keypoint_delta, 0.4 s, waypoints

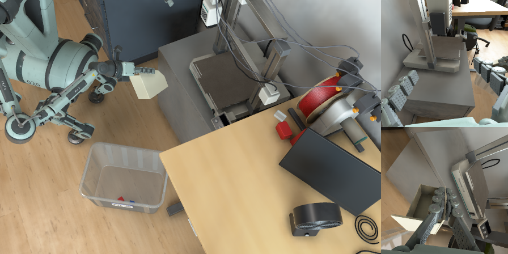R -58 1172 860, 73 55 40, 68 -64 -36, 2. L 70 1036 1130, 56 36 -74, -75 -14 -64, 116. Camera 1794, 8 88 46, 100 -9 0

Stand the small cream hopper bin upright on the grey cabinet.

R573444589500474528494490521 L500500500
